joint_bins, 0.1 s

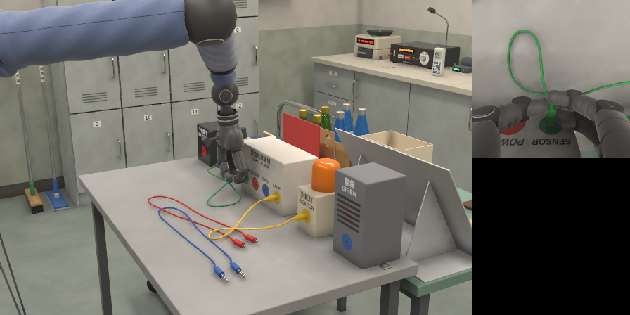R joints 99 30 -114 99 -68 0 72, 804 -134 43, 10 1 -100, 7 100 1, 3, tips 0 -16 158, 15 3 159, -15 16 160. Torso joints 673. Camera 87 -1568 620, 43 85 -30, 89 -46 -2

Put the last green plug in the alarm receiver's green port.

128 128 128 128 129 128 126 0 128 128 128 128 128 128 128 128 128 128
